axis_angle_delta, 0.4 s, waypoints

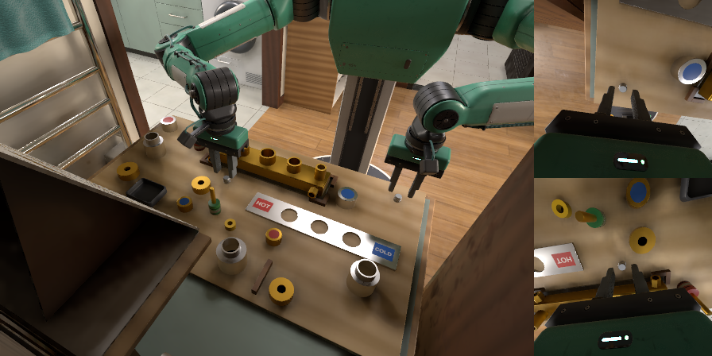R 576 -317 53, 1 0 -100, -16 -99 0, 31. L 521 86 53, 0 0 -100, -17 -98 0, 31. Camera 1076 -76 560, -69 -19 -70, -27 96 1

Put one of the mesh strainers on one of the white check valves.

right position: 0.2 0.2 -1.8; rotation: 0.08 0.11 -0.99 0.5
left position: 0.0 0.0 0.0
